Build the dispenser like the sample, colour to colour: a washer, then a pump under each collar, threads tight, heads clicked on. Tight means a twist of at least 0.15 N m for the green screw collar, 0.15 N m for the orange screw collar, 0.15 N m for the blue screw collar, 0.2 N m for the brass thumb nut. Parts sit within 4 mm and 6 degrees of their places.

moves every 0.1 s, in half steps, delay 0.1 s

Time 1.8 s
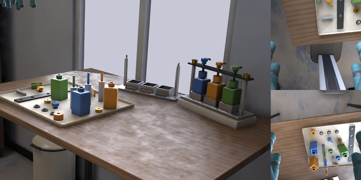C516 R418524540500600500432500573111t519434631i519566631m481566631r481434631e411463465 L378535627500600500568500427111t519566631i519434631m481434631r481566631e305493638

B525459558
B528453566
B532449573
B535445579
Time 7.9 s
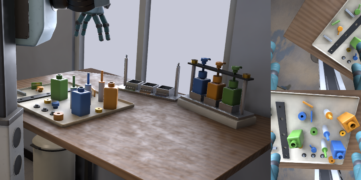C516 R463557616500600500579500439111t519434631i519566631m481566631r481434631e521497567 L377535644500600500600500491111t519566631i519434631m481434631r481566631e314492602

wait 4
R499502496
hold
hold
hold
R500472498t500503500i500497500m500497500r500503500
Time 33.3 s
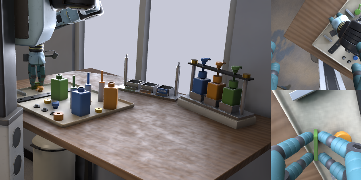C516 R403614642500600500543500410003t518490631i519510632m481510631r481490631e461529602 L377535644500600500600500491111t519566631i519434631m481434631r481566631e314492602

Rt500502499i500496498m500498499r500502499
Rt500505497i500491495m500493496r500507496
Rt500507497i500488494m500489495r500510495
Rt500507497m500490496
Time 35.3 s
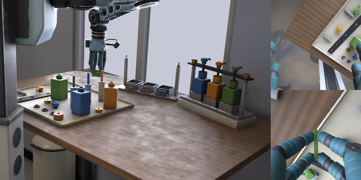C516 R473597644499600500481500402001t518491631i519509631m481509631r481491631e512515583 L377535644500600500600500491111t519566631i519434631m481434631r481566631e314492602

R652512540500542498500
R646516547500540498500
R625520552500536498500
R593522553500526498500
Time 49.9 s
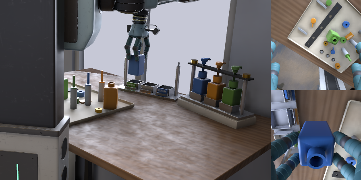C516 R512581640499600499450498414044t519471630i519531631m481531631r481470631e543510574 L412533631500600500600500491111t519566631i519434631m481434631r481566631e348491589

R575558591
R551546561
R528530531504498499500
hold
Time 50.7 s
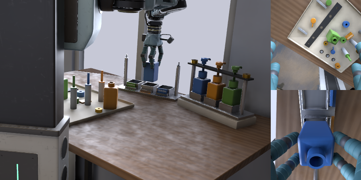C516 R524590656500600500453500412044t519471630i519531631m481531631r481470631e533518581 L412533631500600500600500491111t519566631i519434631m481434631r481566631e348491589

R499502496
R498510498
R498520498500498500500
R498530500
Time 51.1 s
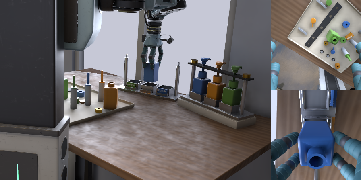C516 R524592656500600500453500412044t519471630i519531631m481531631r481470631e532518581 L412533631500600500600500491111t519566631i519434631m481434631r481566631e348491589

R498534498
R498536498
R499536496
R499536496
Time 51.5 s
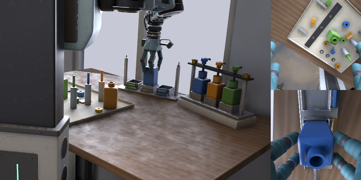C516 R524597656500600500454500411044t519471630i519531631m481531631r481470631e531521582 L412533631500600500600500491111t519566631i519434631m481434631r481566631e348491589

R498532498
R498524498
hold
hold
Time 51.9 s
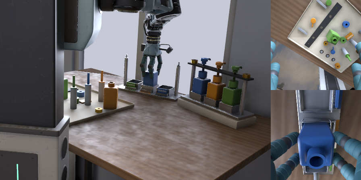C516 R524601656500600500454500411044t519471630i519531631m481531631r481470631e529524583 L412533631500600500600500491111t519566631i519434631m481434631r481566631e348491589

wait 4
R499500496
hold
hold
hold
Rt500512498i500478494m500479494r500521494
Rt500501502i500491501m500492501r500508501
Rt500483504i500513504m500513504r500491504
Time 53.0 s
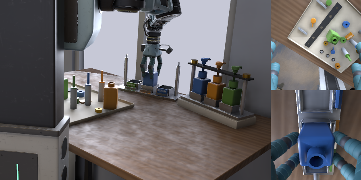C516 R524601656500600500453500411044t519470631i519531631m481531631r481470631e529524582 L412533631500600500600500491111t519566631i519434631m481434631r481566631e348491589

Rt500470502i500530501m500529502r500473502
Rt500468498i500529499m500534498r500469499
Ri500522497
Ri500513497m500513497r500484497
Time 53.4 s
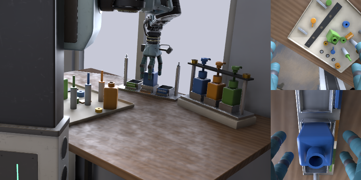C516 R524601656500600500453500411100t519440633i519556634m481558633r481445634e529524583 L412533631500600500600500491111t519566631i519434631m481434631r481566631e348491589

R499500496t500497499
hold
R495486493t500512500i500489499m500488500r500511499
R489460490i500489500m500488500r500512500
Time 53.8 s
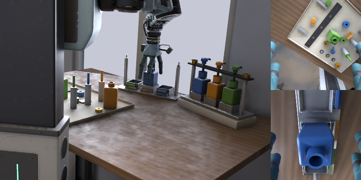C516 R524601656500600500453500411109t519437631i519563632m481564632r481436632e530523582 L412533631500600500600500491111t519566631i519434631m481434631r481566631e348491589

R467434477500502500500t500511500i500489500m500489500r500511500
R434418457500504500500t500511499i500490499m500490499r500510499
R400422438500508500500t500512496i500490499m500490499r500511499
R377434422500508500500t500512491i500489495m500489496r500511495
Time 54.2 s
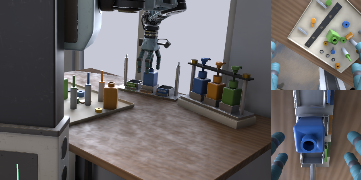C516 R518592652500600500452501412082t519452631i519550631m481551631r481449631e536516579 L412533631500600500600500491111t519566631i519434631m481434631r481566631e348491589

R364454414500510500500t500517482i500488487m500488488r500513487e516458488
R358470411498510502500t500514484i500483482m500483482r500517482e500464498
R356484409498510502500t500511488i500486485m500486484r500514485
R355492408498510502500t500504496i500490489m500489488r500510489
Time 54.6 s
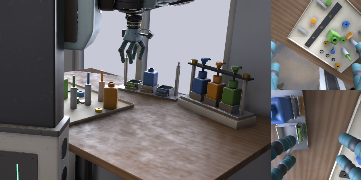C516 R497584640501600501448501415046t519471613i519533618m481533619r481467618e538509578 L412533631500600500600500491111t519566631i519434631m481434631r481566631e348491589

R353500408498510502500t500503497i500496495m500496495r500504495
R353506408498510502500i500498497m500498497r500502497
R353514408498510502500t500501500i500499500m500499500r500501500
R355520408500510502500t500503499i500495498m500495498r500505498
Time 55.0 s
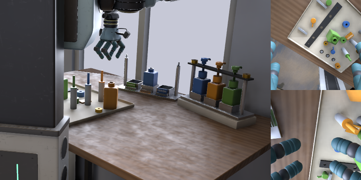C516 R475584626501600501443501418035t519475609i519526611m481527611r481474611e532508582 L412533631500600500600500491111t519566631i519434631m481434631r481566631e348491589

R355524408500510502500t500501500i500498499m500498499r500502499
R356530409500508502500t500503498i500495498m500495498r500505498
R356536409500508502500t500499500i500501499m500501499r500499499e395514536
R358542411500508502500
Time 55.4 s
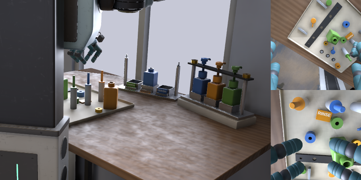C516 R452587612501600501439501421029t519477609i519523609m481523610r481477609e518510588 L412533631500600500600500491111t519566631i519434631m481434631r481566631e348491589

R362550413500510502500i500502500m500502500r500498500
R366558414500510502500
R371572417500510502500
R380588424500508502500
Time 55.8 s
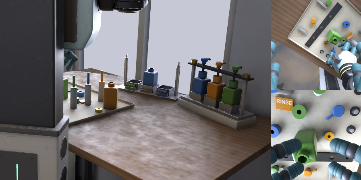C516 R430595598501600500435501424032t519476609i519524609m481524609r481476609e498515591 L411533631500600500600500491111t519566631i519434631m481434631r481566631e348491589

R402594438500506502500
R432592455
R462572474502502502500
R484546485
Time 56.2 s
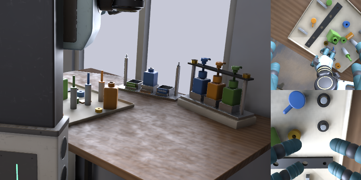C516 R415609589501600500432500426032t519476609i519524609m481524609r481476609e484525588 L411533631500600500600500491111t519566631i519434631m481434631r481566631e349491589

R495522495
hold
hold
hold
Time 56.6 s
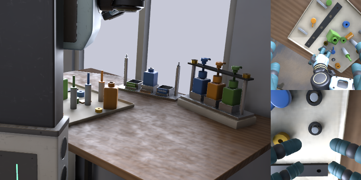C516 R413613588500600500432500427032t519476609i519524609m481524609r481476609e483527588 L411533631500600500600500491111t519566631i519434631m481434631r481566631e349491589

hold
hold
R504502499
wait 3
R504518499
R506536499
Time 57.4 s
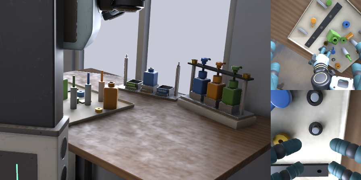C516 R414613588500600500432500427032t519476609i519524609m481524609r481476609e483527588 L411533631500600500600500491111t519566631i519434631m481434631r481566631e348491589

R505550497
R502554498
R503548496e498538489
R502538498e504536490
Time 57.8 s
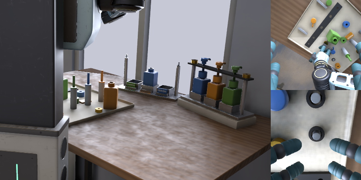C516 R414620588500600500432500427032t519476609i519524609m481524609r481476609e482532587 L411533631500600500600500491111t519566631i519434631m481434631r481566631e348491589

Re505528493
R502512498
hold
hold
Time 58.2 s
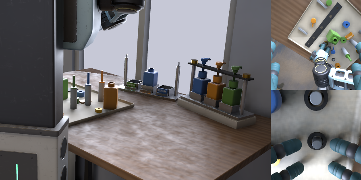C516 R414624588500600500432500427032t519476609i519524609m481524609r481476609e482535585 L412533631500600500600500491111t519566631i519434631m481434631r481566631e349491589

hold
Rt500505500i500495500m500495500r500505500
hold
R500502498t500505500i500495500m500495500r500505500
Rt500505500i500495500m500495500r500505500
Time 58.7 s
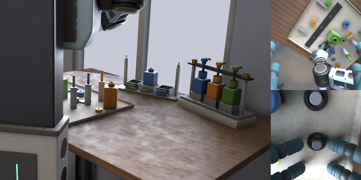C516 R414624588500600500432500427024t519480609i519521609m481521609r481479609e482535585 L411533631500600500600500491111t519566631i519434631m481434631r481566631e348491589

Rt500505500i500495500m500495500r500505500
Rt500505500i500495500m500495500r500505500
Rt500501500i500499500m500495500r500505500
Rt500499500i500501500m500495500r500505500
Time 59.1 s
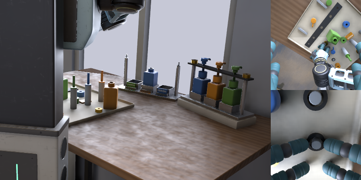C516 R414624588500600500432500427016t519485609i519517609m481515609r481485609e482535585 L411533631500600500600500491111t519566631i519434631m481434631r481566631e349491589

Rm500495500r500505500
Rm500495500r500505500
Rm500495500r500505500
Rm500495500r500505500
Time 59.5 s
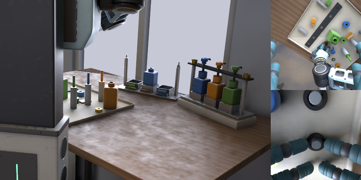C516 R414624588500600500432500427018t519483609i519518609m481510609r481491609e482535585 L411533631500600500600500491111t519566631i519434631m481434631r481566631e348491589

Rm500495500r500505500
Rt500502499i500497499m500499499r500501499
R500500498t500503498i500495497m500498497r500502497
R503492496
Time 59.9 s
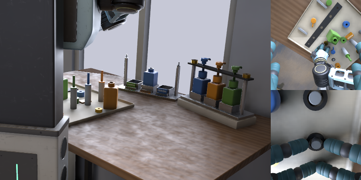C516 R414624588500600500432500427015t519485608i519516608m481507609r481493609e482535585 L411533631500600500600500491111t519566631i519434631m481434631r481566631e348491589

R502482498t500503499i500496498m500497497r500503497
R504470499
R508456501
R520430511
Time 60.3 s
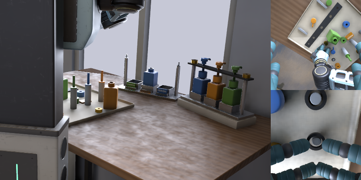C516 R414620588500600501432500427013t519486608i519515608m481506608r481494608e483533586 L411533631500600500600500491111t519566631i519434631m481434631r481566631e348491589

R539404524
R566394543
R592396557498498500500
R612408570
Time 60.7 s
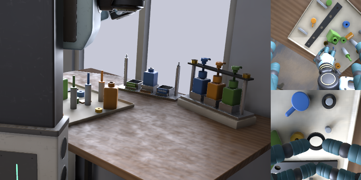C516 R422605594500600501432500427013t519486609i519515608m481506608r481494608e494524590 L411533631500600500600500491111t519566631i519434631m481434631r481566631e348491589

R625420578498496500500
R633436584
R636446586500496498500
R640458589500496498500
